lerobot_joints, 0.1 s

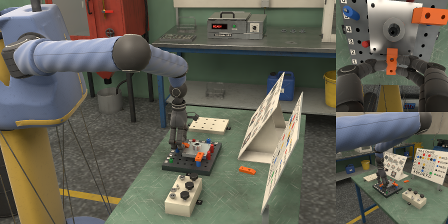R joints 102 30 -118 115 -67 1 -87, 659 -119 57, -1 -3 -100, -18 -98 3, 19, tips 0 -22 158, 15 19 160, -15 20 160. Torso joints 749. Base. Camera 871 -1678 945, -15 90 -42, 99 14 -6
{"j1.pos": 102.4, "j2.pos": 29.7, "j3.pos": -118.4, "j4.pos": 115.1, "j5.pos": -67.3, "j6.pos": 0.5, "j7.pos": -86.5, "grip.pos": 13, "thumb_x.pos": 0.0, "thumb_y.pos": -22.4, "thumb_z.pos": 157.6, "index_x.pos": 15.2, "index_y.pos": 19.3, "index_z.pos": 159.7, "middle_x.pos": -15.2, "middle_y.pos": 19.6, "middle_z.pos": 159.6, "t1.pos": 748.8, "forward.pos": 0.0, "left.pos": 0.0, "turn_left.pos": 0.0}

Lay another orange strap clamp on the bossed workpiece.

{"j1.pos": 102.1, "j2.pos": 29.7, "j3.pos": -118.5, "j4.pos": 114.9, "j5.pos": -67.1, "j6.pos": 0.2, "j7.pos": -86.6, "grip.pos": 3, "thumb_x.pos": 0.0, "thumb_y.pos": -16.9, "thumb_z.pos": 155.1, "index_x.pos": 15.2, "index_y.pos": 13.8, "index_z.pos": 157.4, "middle_x.pos": -15.2, "middle_y.pos": 15.0, "middle_z.pos": 158.0, "t1.pos": 748.9, "forward.pos": 0.0, "left.pos": 0.0, "turn_left.pos": 0.0}
